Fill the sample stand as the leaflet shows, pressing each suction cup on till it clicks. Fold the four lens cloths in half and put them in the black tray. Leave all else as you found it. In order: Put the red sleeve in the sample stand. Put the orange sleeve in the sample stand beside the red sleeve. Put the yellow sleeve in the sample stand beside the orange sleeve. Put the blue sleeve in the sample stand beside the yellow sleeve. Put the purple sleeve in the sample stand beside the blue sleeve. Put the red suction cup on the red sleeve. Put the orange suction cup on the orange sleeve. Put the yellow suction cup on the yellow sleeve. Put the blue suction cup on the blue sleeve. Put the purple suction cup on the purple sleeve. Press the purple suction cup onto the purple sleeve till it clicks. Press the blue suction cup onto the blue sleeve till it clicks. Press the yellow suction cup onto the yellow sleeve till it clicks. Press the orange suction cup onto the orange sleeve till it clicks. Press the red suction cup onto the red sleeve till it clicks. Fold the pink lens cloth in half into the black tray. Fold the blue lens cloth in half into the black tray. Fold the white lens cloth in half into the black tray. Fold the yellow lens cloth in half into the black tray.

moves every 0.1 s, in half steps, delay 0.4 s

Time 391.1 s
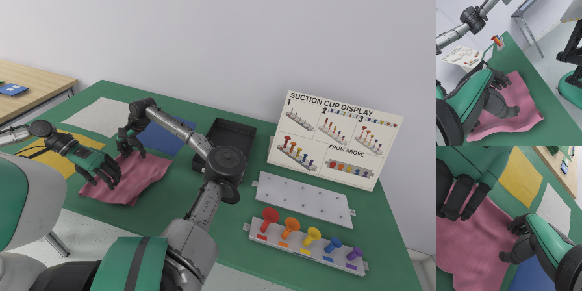C542 R439642391523597495406523527055t515513624i521583625m504582625r487580622l473582610e513593335 L423642354523597493406524526057t515489624i521417626m504416625r487417621l472415609e324604317

R501508502504500518500 L518510496503500516500
R501506502502500512500 L509504497501500510500e515482512
hold
L500500500m500501500
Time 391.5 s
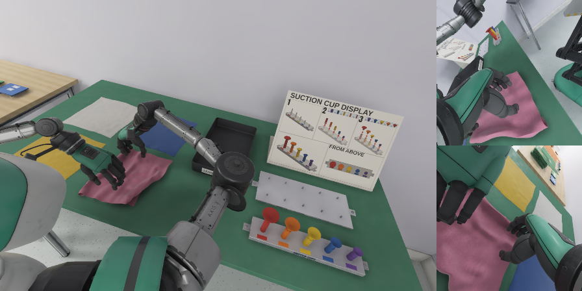C542 R439642392510600499404510525052t515514624i521580625m504581625r487580622l472583609e519596332 L427641353509600497404510524051t515485624i521420626m504419625r488419621l472418609e328600321

hold
hold
hold
hold
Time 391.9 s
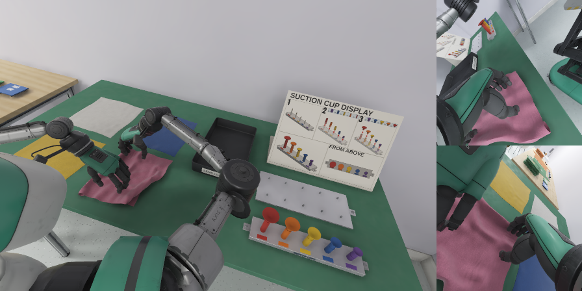C542 R438643392501600501403500525052t515513624i521580625m504581625r487581622l472583609e522599330 L429643353501600499403501525053t515487624i521420626m504419625r487419621l472417609e332596324

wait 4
R499502498 L500504500
R499508498 L502508499503500501500
R502514499 L501514497
R502518499501500502500 L501518497
R502518499 L501516497
